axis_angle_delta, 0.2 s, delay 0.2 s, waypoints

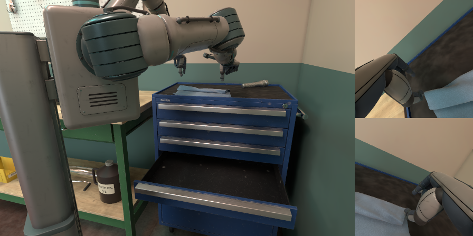R 693 250 486, 25 45 -85, 80 40 45, 21, tips 15 20 122, 15 75 123, 7 36 87, -9 32 78, -18 32 70. L 577 485 489, 12 11 -99, -72 -68 -16, 20, tips 15 -21 122, 15 -75 123, 7 -36 86, -9 -32 78, -18 -32 70. Camera -15 -597 606, 43 85 -30, 89 -46 -2

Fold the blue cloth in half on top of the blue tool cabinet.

right position: -0.2 -0.4 -0.2; rotation: -0.16 0.84 -0.51 2.9; gripper: 0.9; thumb: 0.1 1.0 -0.2; index: 0.1 -1.0 -0.1; middle: 0.0 -0.1 -0.3; ring: 0.0 -0.1 -0.3; little: 0.1 0.0 -0.2
left position: -1.1 -1.1 -0.5; rotation: -0.26 0.46 0.85 0.5; gripper: 1.7; thumb: 0.0 -0.2 0.0; index: 0.0 0.3 0.0; middle: 0.0 0.0 0.0; ring: 0.0 0.1 -0.1; little: 0.0 0.0 0.1
